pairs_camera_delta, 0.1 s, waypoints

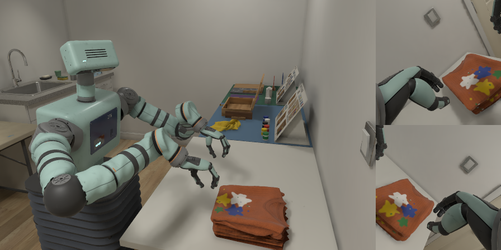R 59 181 872, 28 87 41, 94 -16 -30, 22, tips 13 22 104, 18 57 105, 3 57 106. L 116 111 1058, 21 97 16, -92 14 37, 22, tips 13 -22 104, 18 -57 105, 3 -56 105. Base. Camera 690, -3 -94 -35

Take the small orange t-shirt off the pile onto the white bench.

R: position x=+10 y=+7 z=-11 rotation rx=-0.7 ry=-1.3 rz=-2.6 grip=-1 thumb thumb_x=+0 thumb_y=+0 thumb_z=+0 index index_x=+0 index_y=+1 index_z=+0 middle middle_x=+0 middle_y=+0 middle_z=+0 | L: position x=+16 y=+0 z=+6 rotation rx=-0.6 ry=+3.1 rz=-1.0 grip=-1 thumb thumb_x=+0 thumb_y=+1 thumb_z=+0 index index_x=+0 index_y=+0 index_z=+0 middle middle_x=+0 middle_y=+0 middle_z=+0 | base forward=+0 left=+0 turn_left=+0.0
